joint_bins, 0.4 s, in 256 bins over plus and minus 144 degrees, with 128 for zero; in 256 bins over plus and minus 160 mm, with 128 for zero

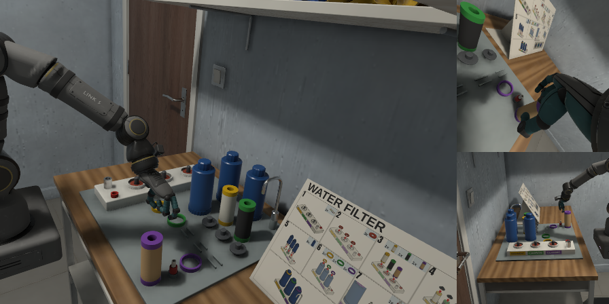R joints -11 2 -37 124 -45 40 85, 378 -235 151, 1 1 -100, 20 -98 -1, 32, tips 13 9 91, 13 70 92, 5 37 63. Torso joints 508. Base. Camera 66 -805 608, 61 69 -39, 78 -62 12

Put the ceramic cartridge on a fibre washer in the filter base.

132 125 124 129 127 125 122 101 128 128 128 128 128 128 128 128 128 128 128 128 128
